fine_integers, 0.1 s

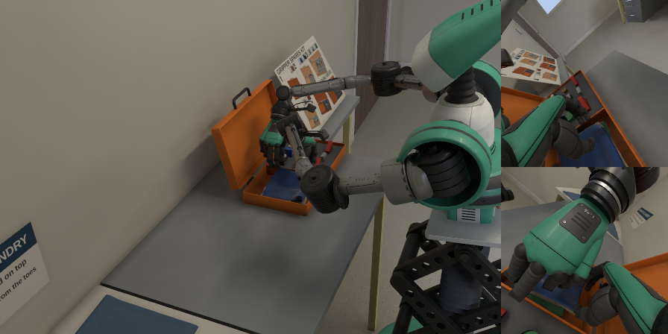R 589 -151 888, 0 2 -100, 0 100 2, 31, tips 15 24 124, 23 70 126, 6 70 125, -10 40 66, -21 39 59. L 489 -156 887, 0 2 -100, 2 100 2, 31, tips 15 -24 124, 24 -69 126, 6 -70 125, -10 -41 66, -21 -40 59. Base. Camera -62 1324 1838, 39 -76 -51, -91 -42 -6
58888,-15148,88839,68,-31376,-282,3129,1483,2373,12431,2343,7009,12562,621,6994,12505,-974,3997,6620,-2129,3911,5924,48853,-15560,88704,-305,-31373,-388,3086,1486,-2361,12433,2399,-6929,12581,640,-6966,12508,-995,-4067,6555,-2135,-3990,5879,0,0,0

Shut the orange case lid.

58871,-14980,90748,67,-31392,-158,3135,1515,2418,12463,2342,6929,12555,617,6922,12538,-978,3980,6611,-2066,3865,5963,48910,-15364,90563,-300,-31388,-139,3108,1508,-2406,12412,2389,-6917,12571,637,-6974,12505,-998,-4064,6509,-2151,-3889,5966,2,-6,1
